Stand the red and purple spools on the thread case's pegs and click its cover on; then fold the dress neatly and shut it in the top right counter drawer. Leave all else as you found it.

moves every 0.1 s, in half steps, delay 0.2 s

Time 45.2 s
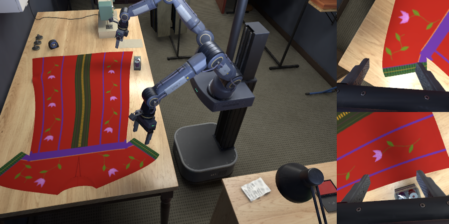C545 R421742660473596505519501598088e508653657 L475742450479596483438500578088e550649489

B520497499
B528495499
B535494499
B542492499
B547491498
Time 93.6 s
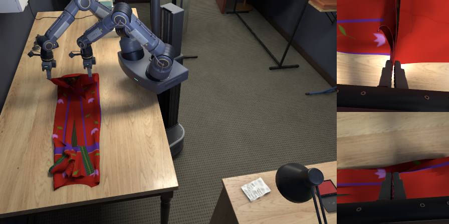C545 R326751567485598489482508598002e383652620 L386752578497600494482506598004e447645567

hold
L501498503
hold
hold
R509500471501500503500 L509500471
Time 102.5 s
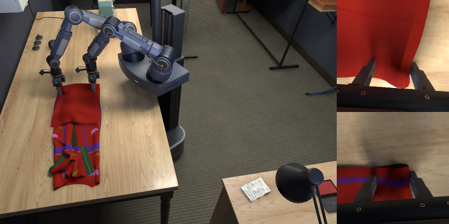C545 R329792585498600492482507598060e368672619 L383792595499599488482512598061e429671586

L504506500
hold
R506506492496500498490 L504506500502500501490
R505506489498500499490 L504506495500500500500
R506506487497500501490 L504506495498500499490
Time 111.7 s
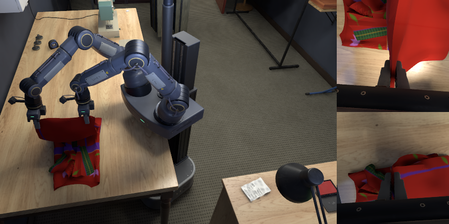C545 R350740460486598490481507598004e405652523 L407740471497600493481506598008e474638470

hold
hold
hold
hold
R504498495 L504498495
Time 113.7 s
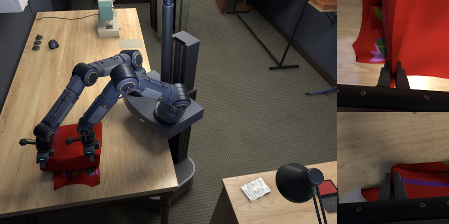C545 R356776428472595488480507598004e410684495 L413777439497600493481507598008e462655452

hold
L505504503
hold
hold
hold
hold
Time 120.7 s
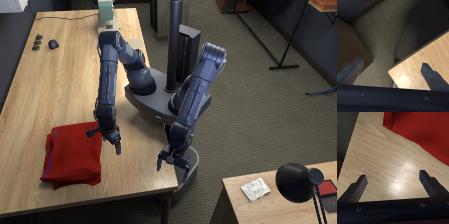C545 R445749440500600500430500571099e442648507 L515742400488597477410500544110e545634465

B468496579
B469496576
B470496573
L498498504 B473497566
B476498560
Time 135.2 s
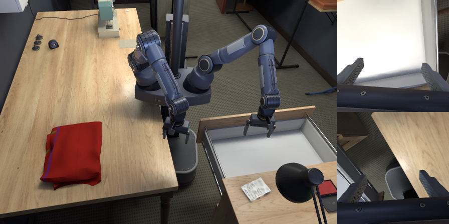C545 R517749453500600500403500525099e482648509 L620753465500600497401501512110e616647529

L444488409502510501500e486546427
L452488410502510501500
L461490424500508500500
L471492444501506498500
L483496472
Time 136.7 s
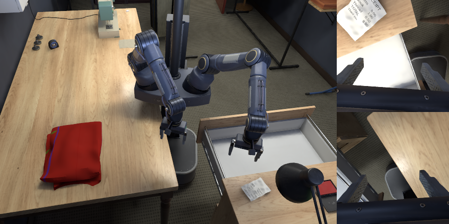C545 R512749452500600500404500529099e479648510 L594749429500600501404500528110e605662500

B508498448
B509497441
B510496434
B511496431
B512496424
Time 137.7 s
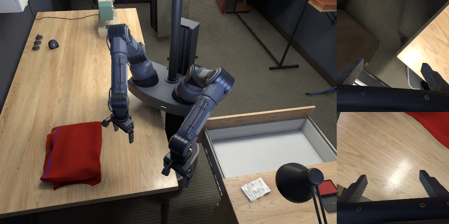C545 R449749458500600500428500569099e446648525 L511749400501600501427500569110e554662459

B512496422
B512496423
B512496426
B511496431
B510496436
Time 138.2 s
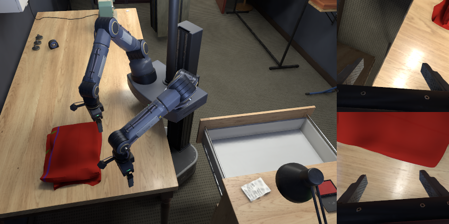C545 R414749477500600500452500588099e431648542 L456749404501600500451500587110e514661447

B509497442
B508498451
B506498459
B505498466
B504499473
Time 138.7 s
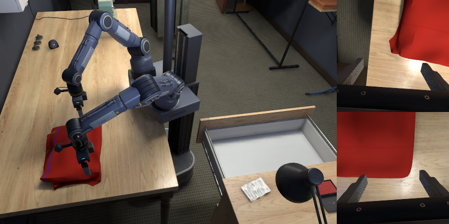C545 R390749499500600500473500596099e422648558 L414749418501600500473500596110e481661446

B503499481
B502500491
hold
hold
hold
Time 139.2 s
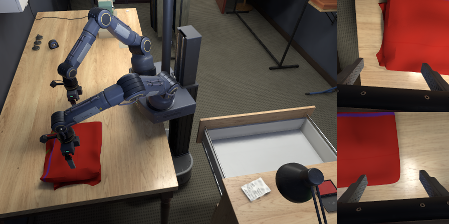C545 R383749509500600500482500598099e420648564 L400749425501600500482500598110e469661448

hold
R499504502498500499496 L499502502500500500490
R489528495494500499500 L488528501506500501500
R477558487490500497500 L477556498510500503500
R468580483488500497500 L467578495513500504500
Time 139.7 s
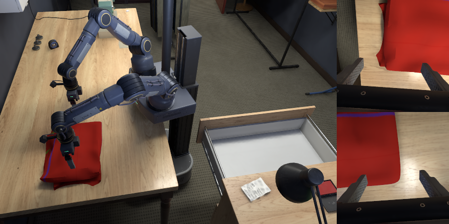C545 R383749508500600499482501598099e420648564 L400750425501600500482500598110e469662448

R468588483487500498500 L465586494513500504500
R477584489489498499500 L477582498510500503500
R487578494 L488574501505500503500
R496572498496500500500 L496570500
R500570500 L500570500
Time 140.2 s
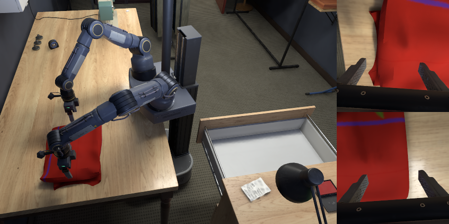C545 R376770504502599490482510598095e409661559 L392770424499599512482488598100e460679443

R501558503 L501558503
R500544504 L501544503
R500530504 L501530503
R501524503 L503524504
R502514501 L504518502
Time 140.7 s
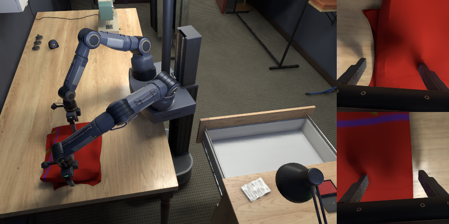C545 R375788503502599488481512598095e404672555 L391787423498599513482487597100e456690441

R501506503
hold
hold
R503506499498500499486 L503508504504500500485
R503506495494500499471 L502508510511500501470
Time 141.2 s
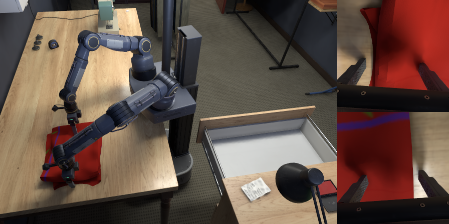C545 R375791503502599487481513597095e403675555 L391790424497599514482486597100e456693441

R503506493494502499500 L501508512509500500500
R503506488494500499460 L500506513507500499460
R505508485492500498460 L498508519507500499460
R505508480489500499460 L498506517508500502468
R507508477486498498500 L500504513508500502500
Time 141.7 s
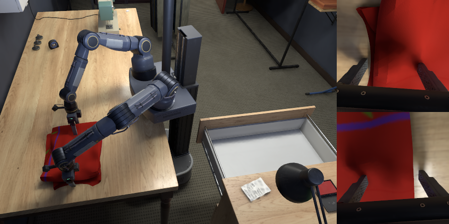C545 R375791503503599484482516597096e402675556 L391790425496598522482478596088e456696440

R508506479486498498466 L503506508509500500500
R506506487487500498500 L503506508
R504506495494500499492 L502506505502500501497
R504506497
hold
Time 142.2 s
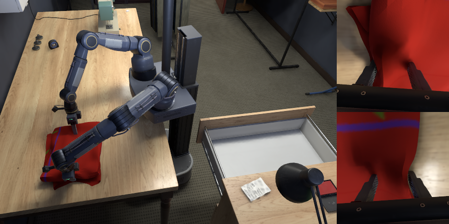C545 R376791499504597477482523596057e400676558 L390790428494596529482471594057e457698439

hold
hold
hold
R501498503500500500503 L501498503500500500500
hold
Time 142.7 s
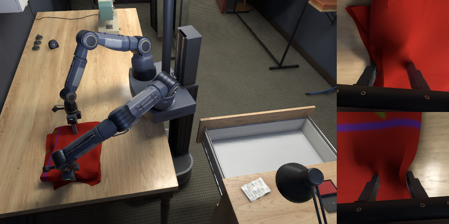C545 R376791499504597476482525595050e400676558 L390790428494595529483470594054e457698439

hold
R502502501 L501502503
hold
R504500502500500500490 L501502503498500499486
R504504500498500499490 L501504507503500499500
R507508499492500498490 L500508513511500501490
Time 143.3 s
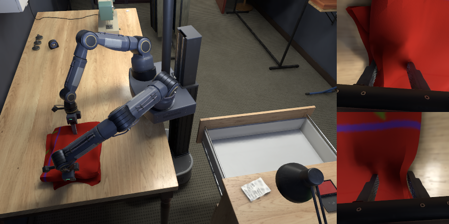C545 R375791499504597476482525595053e400676559 L390790428494595530483470594054e457698439

R508508497488500497500 L501510516511500501490
R505508498490500497490 L500508513504500500490
R505508494490500497490 L499508515501500498490
R505506489490500497490 L499508515501502498490
R506506487492500498490 L499504515501502498490
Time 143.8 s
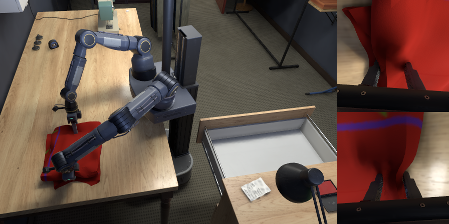C545 R376791498505595469482531593035e397677562 L390790429493594535483465592044e457700439

R508506484494500499490 L500504513500500500490
R507506481 L500502513500500500490
R506506483 L500500513500500500490
R504502491500500500490 L500504513501500498490
R504500491500500500490 L501502516501500498490
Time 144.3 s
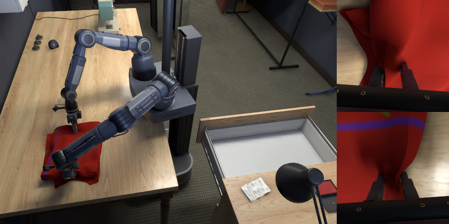C545 R377791496506593465483536592026e396678564 L389789431493594535483465592026e457699439

R505500494498500499490 L502502514500502500490
R504502497498500499491 L501504512500502500490
R503502499500500500492 L500510509501500498490
R503502499500500500495 L500508509501500498490
R502502501500500500495 L502508510498500499490
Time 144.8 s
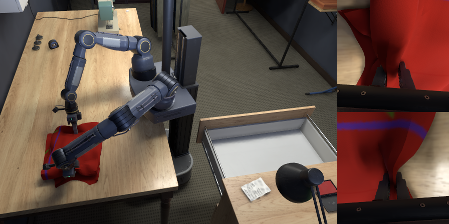C545 R377791494507593465483536592010e396678563 L389789432493593535483464592020e458698439

L503508508498500499491
L502512505499500497492
L502514505501502498492
L503512508498502499492
L504514506498500499494
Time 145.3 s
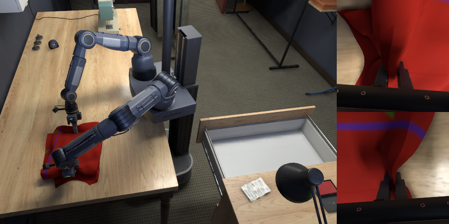C545 R377791494507593464483536592007e396678563 L389788433493593535483464592016e458697439

L502514505499500497494
L502514505499500497494
hold
R502502501 L504514506496500498500
R503484499508500502500 L504496506490500497500
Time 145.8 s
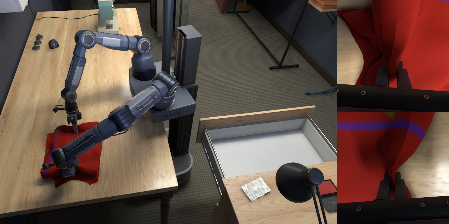C545 R377791494507593464483536592007e396678563 L389788433493593536483463591013e457698439

R502458496518500504500 L503474508482500496500
R503438495524500505500 L502452510476500495500
R504430497524500505500 L502438510476500495500
R503434499522500504500 L501438507478500496500
R501442498520500505500 L499446506481500498500
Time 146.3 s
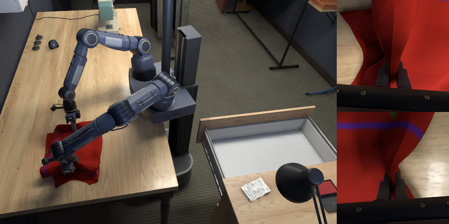C545 R377783493505597475483525595007e403672558 L389783434495597526482474595012e458688441

R502466501512500503500 L500466504488500497500
hold
R501498503503500499500
hold
L501498503499500502500
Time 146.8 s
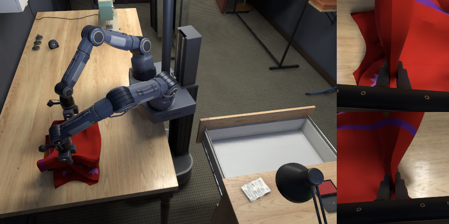C545 R377772493502599488482512598007e411666553 L389772435498599512482488598012e457676446

hold
hold
hold
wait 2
L501514512500500500500
L499532521502500501500
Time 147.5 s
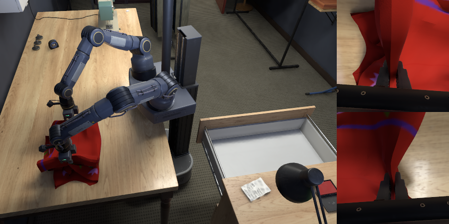C545 R377772493502599489482511598007e411667552 L389772435498599512482488598012e457676446

L497544525504500502500
L498542523504500500500
L498538523504500500500
L497532521504500502531
L499524515
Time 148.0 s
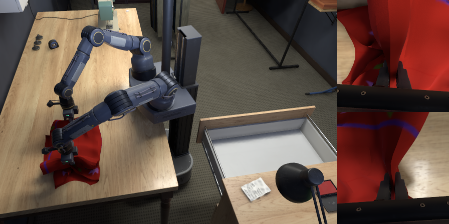C545 R377772493502599489482511598007e411667552 L388781439498599515482485597012e455681446

hold
hold
hold
hold
hold
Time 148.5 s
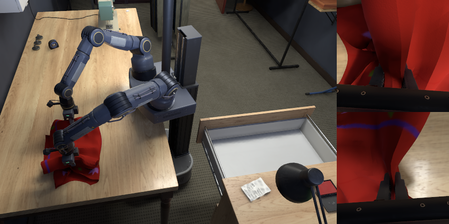C545 R377772493502599489482511598007e410667552 L388785441497599516482483597034e454683445

hold
hold
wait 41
L502496501500500500540
L505492489500500500540
L507488477500500500540
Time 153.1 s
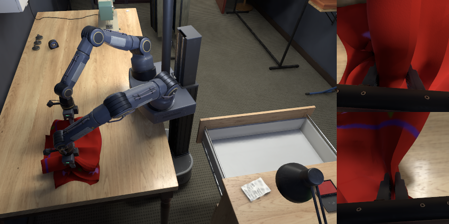C545 R377772493502599489482511598007e411667552 L388785441497599516482483597043e454684445

L507486472500500500540e510510489
L506484474500500500540
L507486472500500500539
L505484471
L506486474
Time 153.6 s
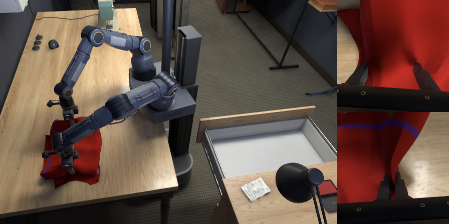C545 R377772493502599489482511598007e411667552 L389783435497599517482483597086e456684443

L507486477
L506492487
hold
hold
hold
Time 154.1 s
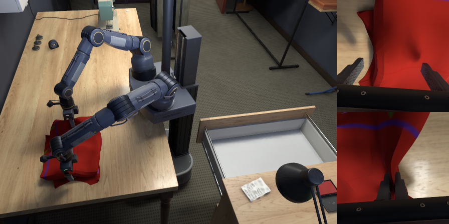C545 R377772493502599489482511598007e411667552 L390780428497599517482483597110e458685442

L498520508
L498542513502500501500
L499542511
L502530505
L500522504
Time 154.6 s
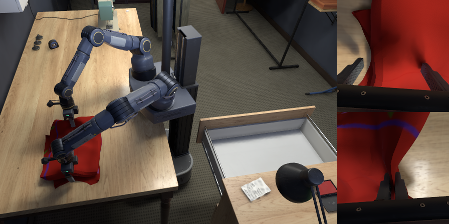C545 R377772493502599489482511598007e411667552 L390786430497598518482482597110e456688442

L501520503
L501512503
hold
hold
hold
hold
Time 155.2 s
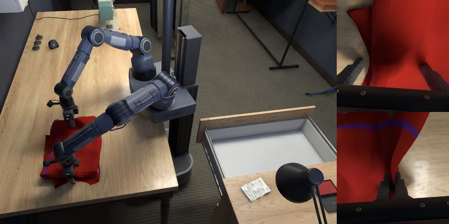C545 R377772493502599489482511598007e410667552 L390790430496598518482482597110e455692442

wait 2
L503506504500502500489
L503508504500502500478
L502508505503500499500
L502508510504500500467
L500508518506500501500
L498506517504500500490
L501506516506500501490
L501504516506500501490
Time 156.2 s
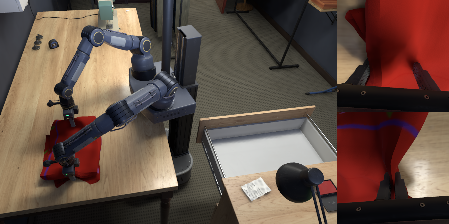C545 R377772493502599489482511598007e410667552 L389791431496598520482479596078e455693441

L501506516506500501490
L499506515509500500490
L501506516511500501490
L501506516513500502490
L500506518514500502490
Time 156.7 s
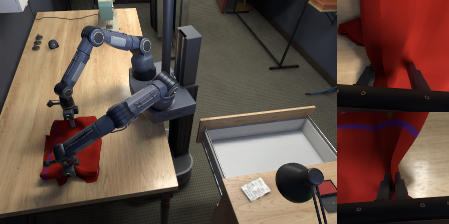C545 R377772493502599489482511598007e410667552 L389790434495596527482472594055e456694441

L500508518517500502490
L500508518521500503490
L501506521523500502490
L501508521515500501490
L500508518504502500490
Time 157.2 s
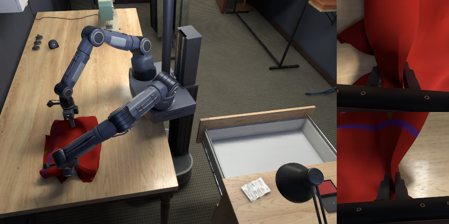C545 R377772493502599489482511598007e410667552 L388790437492591541483458589033e457700439

L502506519501502498490
L503506517499500497490
L502508514499500497490
L502510510498500499490
L503510508498502499491
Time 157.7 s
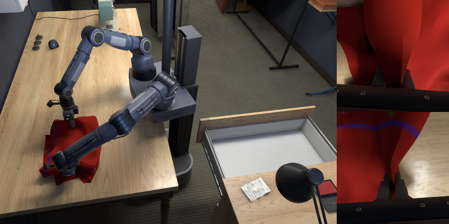C545 R377772493502599489482511598007e410667552 L388789440491587548484451586020e458702438

L505510509499502497491
L503512508497500496491
L503512508
hold
hold
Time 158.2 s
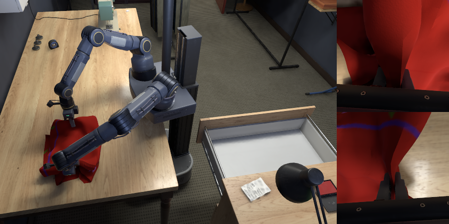C545 R377772493502599489482511598007e410667552 L387789440491587548484451586018e458701438

L504508506
L505490504490500497500
L506470501482500496500
L505460498478500494492
L503456495478500496493e502450510
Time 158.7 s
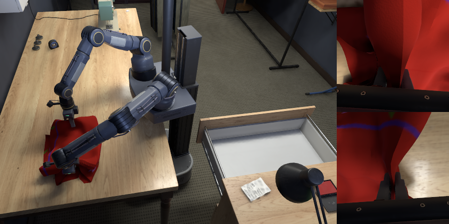C545 R377772493502599489482511598007e410667552 L388786440491589544484455588016e458699439

L503458495478500496493
L503460495478500496493
L502462496478500496500
L502464496478500496500
L502468496482500496500
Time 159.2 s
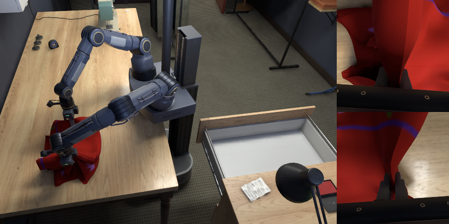C545 R377772493502599489482511598007e411667552 L388776438495597525482474595013e459684442

L501474498486500498500
L503484499
L502492501496502500500
L502496501
hold
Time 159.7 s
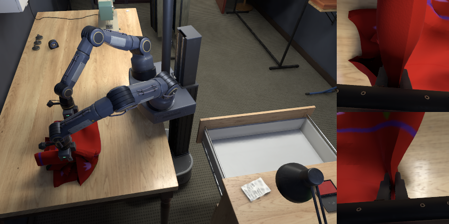C545 R377772493502599489482511598007e411667552 L388770437498599513482487597013e458676446

hold
L501500503
L501518512503500499500
L502536519504498500500
L502548523506498501500
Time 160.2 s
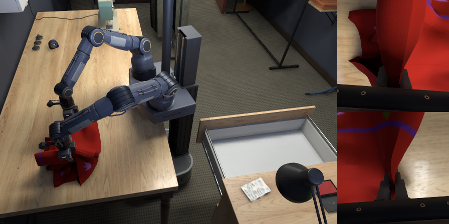C545 R377772493502599489482511598007e411667552 L388771437498599513482487598013e458675446

L503548526506500501500
L503544526505500503500
L500536522505500503535
L502522514
hold
